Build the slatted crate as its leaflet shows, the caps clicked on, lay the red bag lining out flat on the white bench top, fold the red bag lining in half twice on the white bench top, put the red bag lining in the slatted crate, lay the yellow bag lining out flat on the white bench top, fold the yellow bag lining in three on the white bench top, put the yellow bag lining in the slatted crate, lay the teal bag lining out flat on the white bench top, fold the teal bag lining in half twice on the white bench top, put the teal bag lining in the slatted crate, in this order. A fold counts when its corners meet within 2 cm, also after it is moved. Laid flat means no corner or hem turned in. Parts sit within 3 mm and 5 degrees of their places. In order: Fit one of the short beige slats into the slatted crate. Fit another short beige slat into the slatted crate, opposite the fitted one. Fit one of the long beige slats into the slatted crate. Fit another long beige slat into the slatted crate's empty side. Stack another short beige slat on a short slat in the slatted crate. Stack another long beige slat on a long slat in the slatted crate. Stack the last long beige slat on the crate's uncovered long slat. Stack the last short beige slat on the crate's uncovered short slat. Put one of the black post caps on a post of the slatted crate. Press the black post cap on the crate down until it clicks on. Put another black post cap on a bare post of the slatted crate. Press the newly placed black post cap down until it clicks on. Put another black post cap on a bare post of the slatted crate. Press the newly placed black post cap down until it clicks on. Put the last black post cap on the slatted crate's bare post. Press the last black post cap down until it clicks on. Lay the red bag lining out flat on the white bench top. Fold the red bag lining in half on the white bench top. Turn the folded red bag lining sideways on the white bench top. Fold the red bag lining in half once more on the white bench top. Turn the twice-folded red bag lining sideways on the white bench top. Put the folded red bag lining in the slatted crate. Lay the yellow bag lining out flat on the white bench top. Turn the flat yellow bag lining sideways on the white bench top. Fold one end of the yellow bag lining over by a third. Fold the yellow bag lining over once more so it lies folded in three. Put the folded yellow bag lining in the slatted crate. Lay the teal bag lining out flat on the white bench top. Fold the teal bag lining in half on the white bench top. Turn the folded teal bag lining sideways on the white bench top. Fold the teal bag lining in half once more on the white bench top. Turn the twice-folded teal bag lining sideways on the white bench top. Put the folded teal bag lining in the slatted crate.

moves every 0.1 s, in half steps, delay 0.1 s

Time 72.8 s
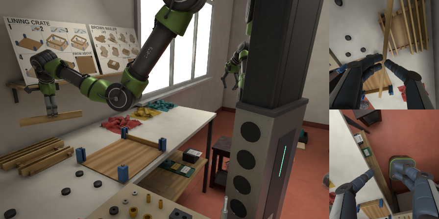C517 R603561569500600500569500428044t500469646i512530646m488530646e600556489 L381575467503600495451506587001t500508644i512490646m488490646e467543430

L606552466500562500500
L618560462500570500500
L625564460500574500500
L627564461500576500500
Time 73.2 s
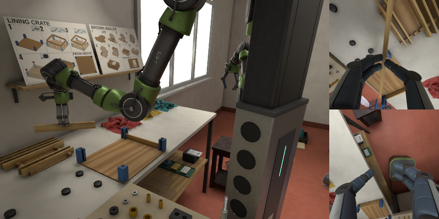C517 R603561569500600500569500428044t500469646i512530646m488530646e600556489 L399585462500600494486506599001t500508644i512490646m488490646e481550424

L629566462500576500500
L627566461498576499500
L620564463498572499500
L605558466498564499500
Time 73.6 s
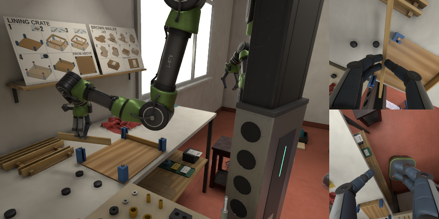C517 R603561569500600500569500428044t500469646i512530646m488530646e600556489 L417594456497600493523507597001t500508644i512490646m488490646e494554420

L586550472498552499500
L562538479498536499500t500478488m500524487
L541526486498524499500
L522516493
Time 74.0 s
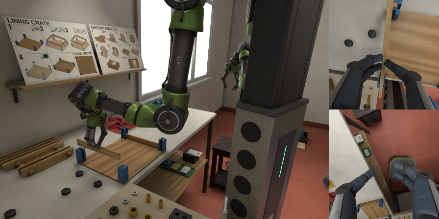C517 R603561569500600500569500428044t500469646i512530646m488530646e600556489 L431603452495600493551508586001t500509644i512490646m488490646e507556417

L510508497499506497500
hold
hold
hold
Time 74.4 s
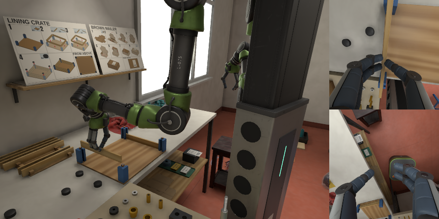C517 R603561570500600500569500428044t500469646i512530646m488530646e600556489 L432604451496600493553508584001t500509644i512490646m488490646e508556417

hold
hold
L501498498
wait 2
L501502498499500502500
L500504500497500503500
L500508500494500504500
L500512500494500506500
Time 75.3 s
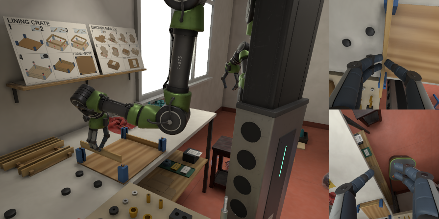C517 R603561569500600500569500428044t500469646i512530646m488530646e600556489 L432604451495600492553509584001t500509644i512490646m488490646e508556417

L500516500494500506500
L500520500494500506500
L500520500
L503520499
